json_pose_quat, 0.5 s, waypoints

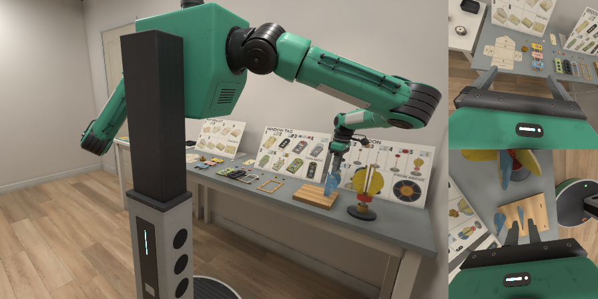R 506 -437 174, 1 4 -100, -98 20 0, 21. L 330 560 302, 76 -22 -61, -17 -97 15, 110. Base. Camera -557 -529 500, 81 53 -26, 55 -83 2
{"right": {"position": [0.506, -0.437, 0.174], "rotation": [0.016, -0.631, 0.776, 0.016], "gripper": 0.021}, "left": {"position": [0.330, 0.560, 0.302], "rotation": [0.105, 0.896, -0.043, 0.429], "gripper": 0.110}, "base": [0.000, 0.000, 0.000]}

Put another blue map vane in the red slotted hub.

{"right": {"position": [0.507, -0.435, 0.172], "rotation": [0.015, -0.676, 0.737, 0.014]}, "left": {"position": [0.330, 0.560, 0.301]}}
